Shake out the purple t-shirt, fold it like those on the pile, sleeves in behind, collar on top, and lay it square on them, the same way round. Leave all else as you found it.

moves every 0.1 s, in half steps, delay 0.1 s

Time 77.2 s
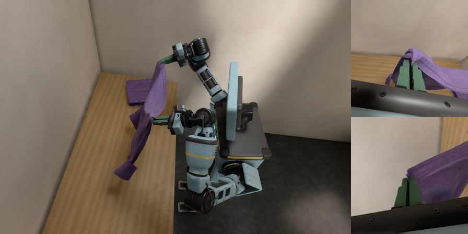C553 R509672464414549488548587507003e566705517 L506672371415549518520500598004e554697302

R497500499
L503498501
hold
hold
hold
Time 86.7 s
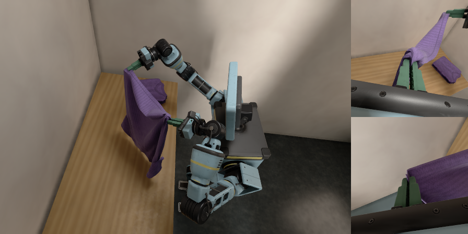C553 R467682453422537449531593521003e551720507 L522682380423546544549500587004e553705296

hold
hold
hold
hold
hold
hold
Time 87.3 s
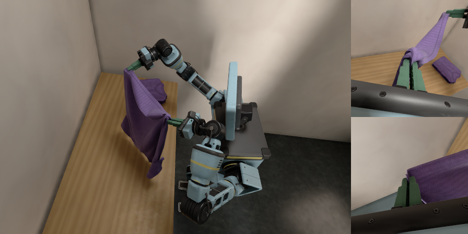C553 R467682453422537449531593521003e551720507 L522682380423546544549500587004e553705296

hold
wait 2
R498498504 L503500498
R496498508 L506500494
R493500512 L508500487
R492500513 L510500486
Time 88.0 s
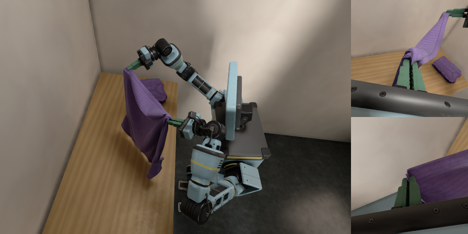C553 R466681454422537449531593521003e551720507 L522682380423545544549500587004e553705295

R490500511 L508500487
R494498509 L506500491
L504500495
R498500501
hold
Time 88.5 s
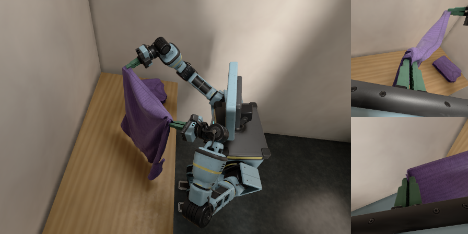C553 R465681457422537449531593521003e551719507 L524682377423545544549500587004e554705293

hold
hold
hold
hold
hold
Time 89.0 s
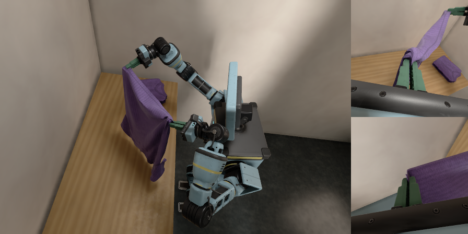C553 R464681457422537449531593521003e551720507 L524682377423546544549500587004e554705293

hold
hold
hold
hold
hold
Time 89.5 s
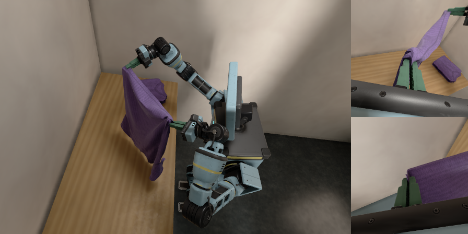C553 R464681457422537449531593521003e551720507 L524682377423546544549500587004e554705293

hold
hold
hold
hold
hold
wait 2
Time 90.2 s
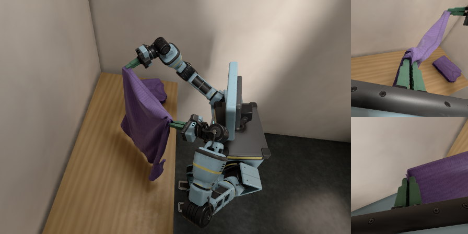C553 R464681457422537449531593521003e551720507 L524682377423546544549500587004e554705293

hold
hold
hold
R492500503498502501500 L482500495501498502500
R484498505499504503500e500496500 L461500488502496503500
R473500506498508504500e499494498 L437500481502494506500e500518488
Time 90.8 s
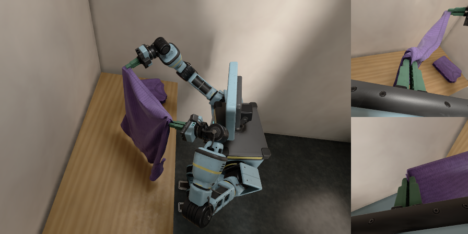C553 R464681457422537450531593520003e551720507 L523682377422545544549500587004e554706293

R467498508496512505500 L420498476503492508500e498520489
R468496506497512507500 L414498475505492508500e496522493
R466500506499512506500 L413500476504492507500
R466500506499512506500 L414500478503492508500
R467498505497514507500 L415498479504490509500
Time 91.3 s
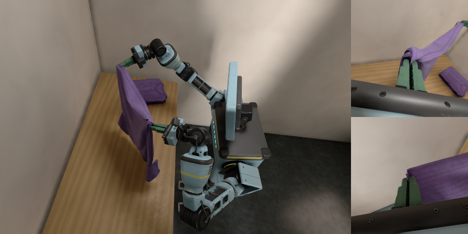C553 R455681459416533457529595515003e550719505 L501682370417539539542500591004e553712291

R469498504496514505500 L412500479503490508500
R469500504496512505500 L413500481503492508500
R468498502497512507500 L413498481504492509500
R468500502499512506500 L412498483503490508500e488508515
R469498501499512506500 L412500483503490508500e487502520
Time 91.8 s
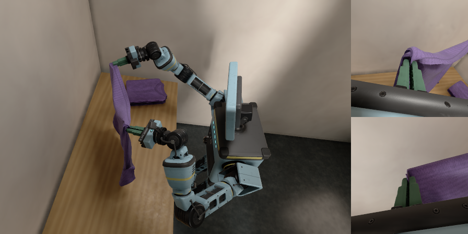C553 R446681460410527467526596509003e548718500 L477682365411532533535500594004e549717294

R471498500497512507500 L414498485504490509500
R471498500497514507500 L412498483503490508500
R470500498499512506500 L412498486503492508500
R471498495499512506500 L411498489501492509500
R471498495500512507500 L411500489501490509500
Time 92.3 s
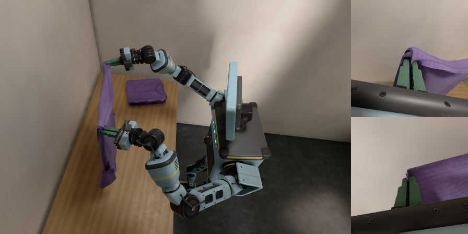C553 R438681460405522477522597505003e545717494 L452681360407525526526500596004e544717302

R471498495500512507500 L412498491504490509500
R472498494499512506500 L418498492503490508500
R480498494499510506500 L433498493502492506500
R486500497498508504500 L452496496502494506500
R492500498 L476496499
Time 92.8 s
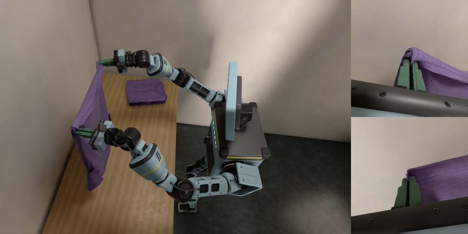C553 R430681458402517488517598503003e543716487 L429682358404519518518500598004e539716318

hold
L502498499
hold
hold
B503500500
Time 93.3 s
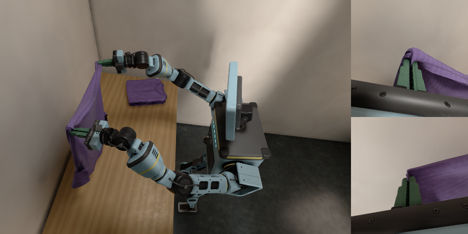C553 R429681458402517489517599502003e543715485 L426681357403517517517500599004e538715321

B513500500
B527499499
B541498498
L482510502 B550498498
B553498499
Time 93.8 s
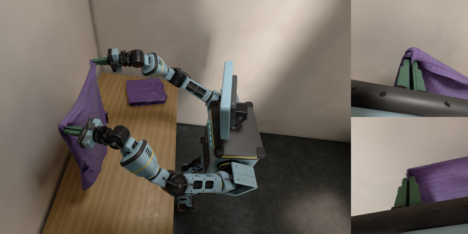C553 R420680459402516489516599502003e532715486 L417681358403517517517500598004e527715322

B548498499
R509492499501500502500 B538498499
B523499499
hold
hold
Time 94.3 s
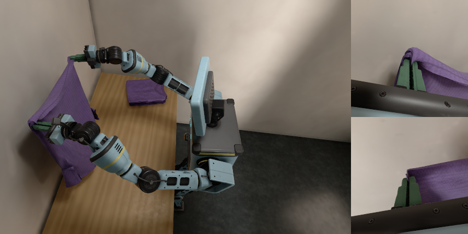C553 R394681462402517490517599502003e509715488 L390682361403518518518500598004e504715324

hold
hold
hold
hold
hold
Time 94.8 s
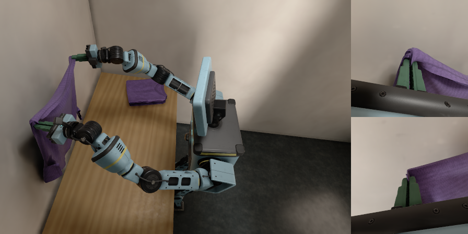C553 R396681462402517490517599502003e510715488 L392681361403518518518500598004e504715324

R506494498
hold
hold
R497500499 L497500499
R500498500 L500498500
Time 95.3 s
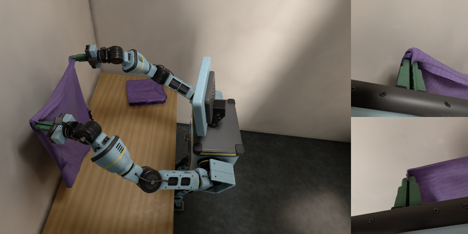C553 R396681462402517490517599502003e510715488 L392681361403517518518500598004e504715324

hold
hold
hold
hold
hold
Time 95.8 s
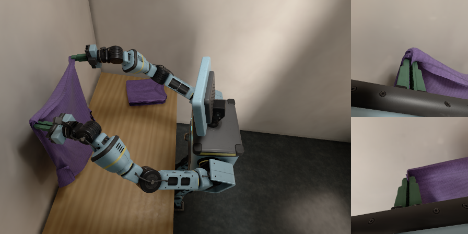C553 R396680462402517490517599502003e510715488 L392681361403517518518500598004e504715324

hold
hold
hold
hold
hold
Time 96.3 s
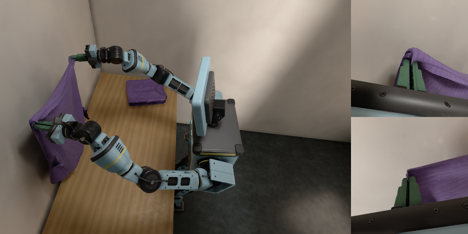C553 R396680462402517490517599502003e510715488 L392681361403517518518500598004e504715324

hold
hold
hold
hold
hold
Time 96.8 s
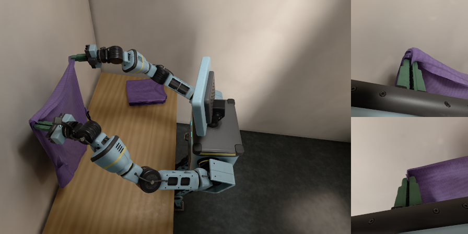C553 R396680462402517490517599502003e510715488 L392681361403517518518500598004e504715324

hold
hold
hold
hold
hold
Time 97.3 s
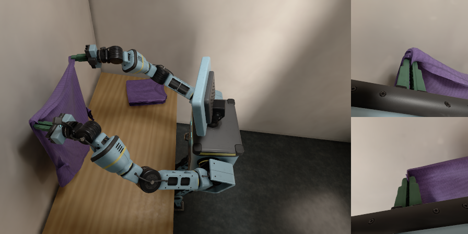C553 R396680462402517490517599502003e510715488 L392681361403517518518500598004e504715324

hold
hold
hold
hold
hold
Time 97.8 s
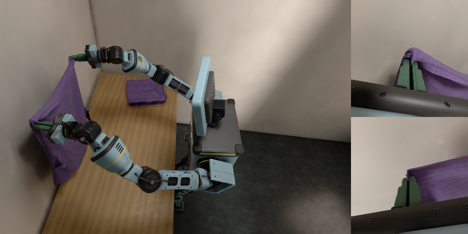C553 R396680462402517490517599502003e510715488 L392681361403517518518500598004e504715324

hold
hold
hold
hold
hold
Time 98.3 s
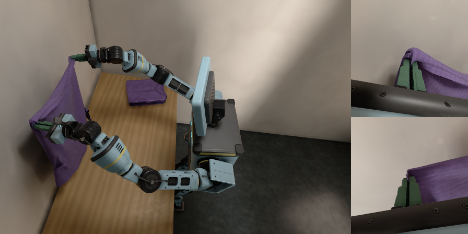C553 R396680462402517490517599502003e510715488 L392681361403517518518500598004e504715324

hold
hold
hold
hold
hold
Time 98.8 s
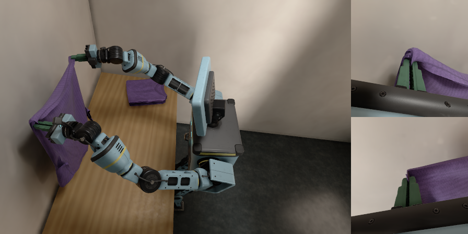C553 R396680462402517490517599502003e510715488 L392681361403517518518500598004e504715324

hold
R487514499 L491512497
R476530497 L481526493
R481552496501500497500 L484548494499498498500
R496562498499500496500 L497560495
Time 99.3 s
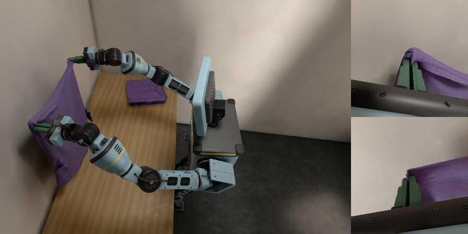C553 R393685461402517490517599502003e509716486 L390685360403518518518500598004e504716325

R517566501499498496500 L519566497499498496500
R536566500499498496500 L538568496498500494500
R548564500500500493500 L548564497498500494500
R549562499501500490500 L549562499499500491500e514534445
R552558499501500490500 L552558499498500489500
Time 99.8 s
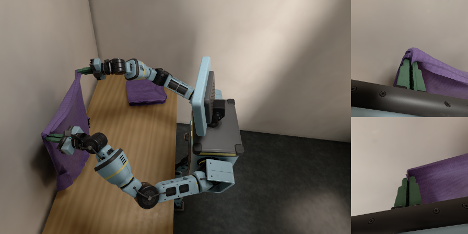C553 R401704461403523490523597502003e510729498 L398704360404523516517500599004e504729312

R557558499501500490500 L557556499498500489500
R559556499501500490500 L560554497498500489500
R559552499502500489500e526518543 L560554497498500489500
R558552498502500489500 L558554498500500488500
R557556499501500490500 L558554498500500488500
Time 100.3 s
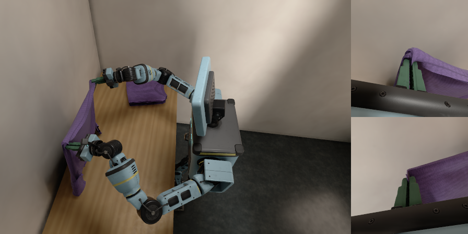C553 R417719460406532490532595504003e516738511 L414719359407532516517500599004e509737299

R555558500501500490500 L557556499498500489500
R555556500500500488500 L557556499498500489500e521516470
R555554500501500487500 L554554498498500489500e522512471
R555556500502500489500 L555556497498500489500
R555558497501500490500 L557558499498500489500
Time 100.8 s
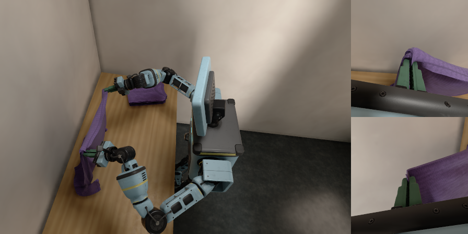C553 R433734460409541490541591505003e523744520 L429735358410541516517500598004e515743290

R555558497501500490500 L557558499498500489500
R555554500501500490500 L557552499498498489500
R557556499502500489500 L558554498498498489500
R557554499502500489500 L557554499499500491500
R557554499501500490500 L555554497499500491500
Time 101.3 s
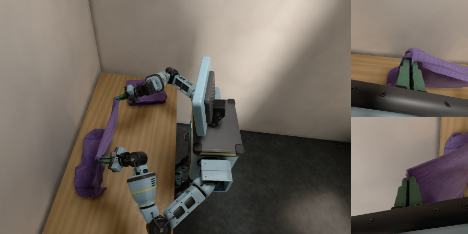C553 R448751459414549491549587506003e530749526 L445750358415550515517500599004e521748283

R557554499501500490500 L555554497498500489500e520510480
R557554499501500490500 L557554499498500489500e520508482
R545542499502500492500 L547540498497500492500
R531528499501500494500 L533528500499500496500
R516518499499500496500 L516516499
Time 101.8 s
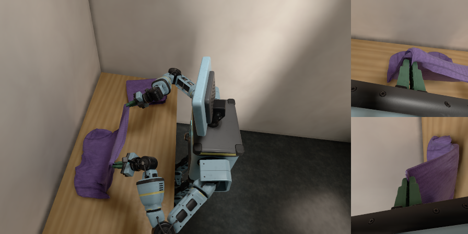C553 R463764459418556491556583506003e537753531 L460763358419556514517500598004e526752278

R504506499
hold
hold
L500500500
hold
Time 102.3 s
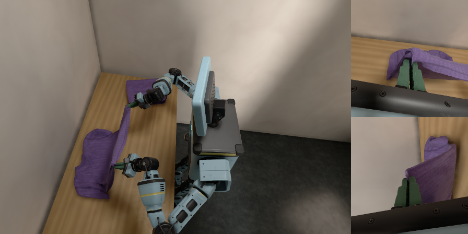C553 R464765459418557491557582506003e538754532 L461765358419557514517500598004e527753278

hold
hold
hold
hold
hold
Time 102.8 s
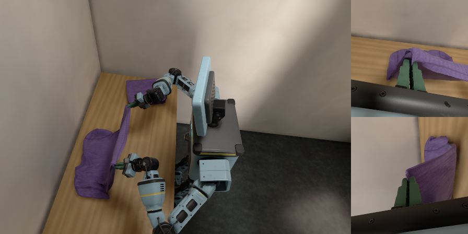C553 R464765459418557491557582506003e538754532 L461765358419557514517500598004e527753278

hold
hold
hold
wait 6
R498500501 L497500499
R496500501 L496500501 B498500500
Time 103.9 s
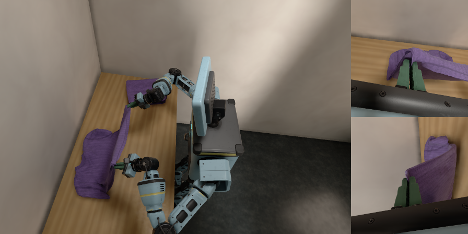C553 R464765459418557491557582506003e538754532 L461765358419557514517500598004e527753278

R494500502 L496500501 B497500500
R496498501 L496500501 B496500500
R493498500 L491498501 B496500500
R488500500 L488500500499500498500 B495500500
R486500500 L486500500 B494500500
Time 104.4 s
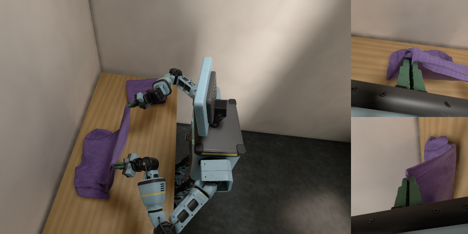C553 R464765459418557491557582506003e539754531 L461765358419557514517500598004e528753278

R486500500 L486500500 B493501500
R487500502 L487498502 B492501500
R484500501 L484498501 B491500500
R481500500 L481500500 B490500500
R479500502 L479500502 B489500500
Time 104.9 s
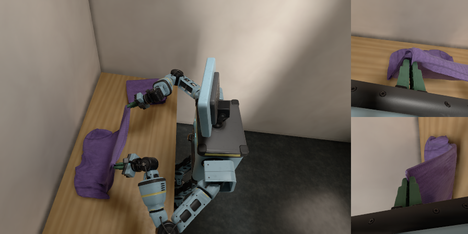C553 R463765459418557491557582506003e541754530 L460765357420558514517500598004e531753279

R477498501 L477500501 B489500500
R477498501e492492496 L477498501 B488500500
R475500502 L475500502 B487501499
R475500502 L475500502 B487501499
R474500500 L474500500 B487501500
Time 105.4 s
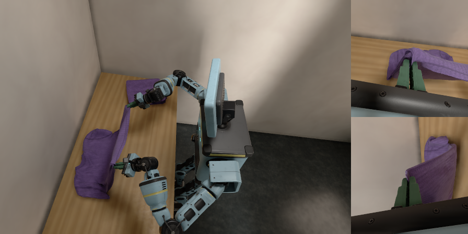C553 R464765459418557491557582506003e546753528 L460765358420558514518500598004e535754281

R472500501 L472498501 B486500500
R471500503 L469500501e489494509 B485500500
R471498503 L471498503 B485500500
R471498503 L471498503 B484501500
R468498502 L468500502 B484501500
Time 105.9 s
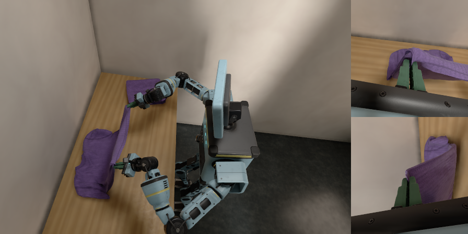C553 R463765459418557491557582506003e550754525 L460765358420558514518500598004e540753284

R467500500 L468500499 B484501500
R465500501 L467500500 B483500500
R468500502 L466500503 B483500500
R469500504 L467498505 B483500500
R466500503 L468500502 B483501499
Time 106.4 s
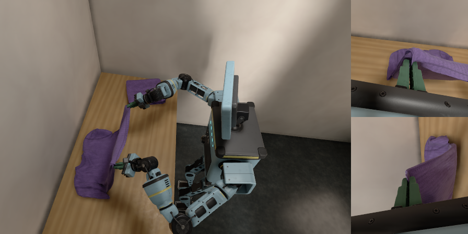C553 R463765459418557491557582506003e556754520 L460765358420558514518500598004e546753287

R467500500 L467500500 B484501499
R467500500 L467500500 B484501500
R466500503 L466500503 B483500500
R468500502 L466500503e488492515 B483500500
R469498504502500499500 L469498504 B483501500
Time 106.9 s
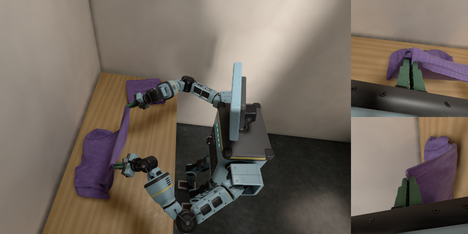C553 R463765459418557491557582506003e561754515 L460765358420558514518500598004e552753292

R468498502 L469498501 B484501500
R468500499500500500500 L468502499 B484500500
R469502501 L467502500 B484500500
R470500505 L469500504 B485501500
R472498501 L473498503 B486501500
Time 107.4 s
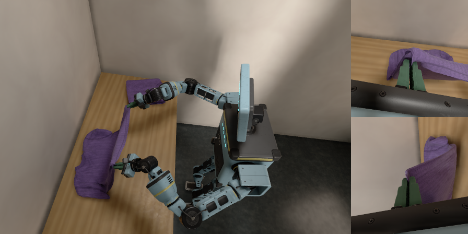C553 R463765459419557491557582506003e566753510 L460765358420558514518500598004e557752296

R471498500 L471500500 B486500500
R471500500 L471500500 B486500499
R474502505 L475498502 B487500499
R478500503 L478498503 B488501500
R477500501 L477500501 B488501500
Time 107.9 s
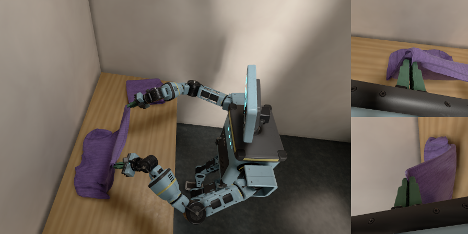C553 R464765460418557492557582506003e571752504 L460765358420558514518500598004e562751301

R477500498 L477500501 B489500500
R481498500 L478500500 B490500500
R482498505 L481500503 B490500500
R482502502 L482500502 B491500500
R486500500 L486500500 B492500500
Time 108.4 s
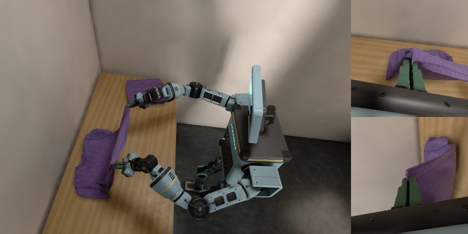C553 R464765460418557492557582506003e574751499 L460765358420558514518500598004e566750306

R486500500 L487500499 B493501500
R487502499 L487500499 B494501500
R490500499 L488498500 B495500500
R492500503 L491500501 B496500500
R494500502 L494500502 B497500500
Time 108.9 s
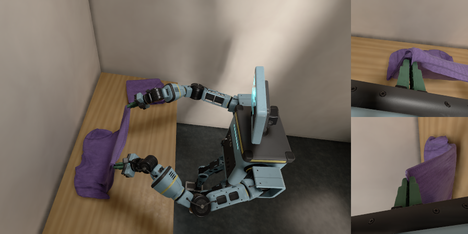C553 R464765459418557492557582506003e576750496 L460765358419558514518500598004e568750309

R496500501 L496500501 B498500500
R497498499 B498500500
hold
L500500500
R500500500
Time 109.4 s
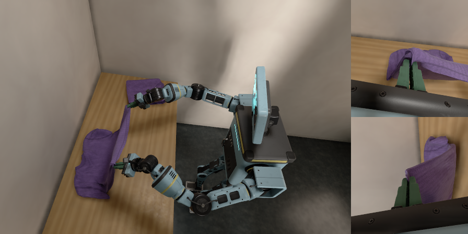C553 R464765460418557492557582506003e577750495 L460765358419557514518500598004e569749310

hold
hold
hold
hold
R503502501 L502502499
R512512500 L511510498
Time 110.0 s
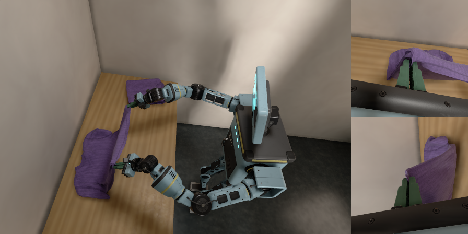C553 R464765460418557492557582506003e577750495 L460765358419558514518500598004e569749310

R522522497501500497500 L524522496499500498500
R537536495 L539536494501500497500
R549546494499500496500 L551546493501500497500
R552552495 L555550493499498496500
R552550495499498496500 L555550493
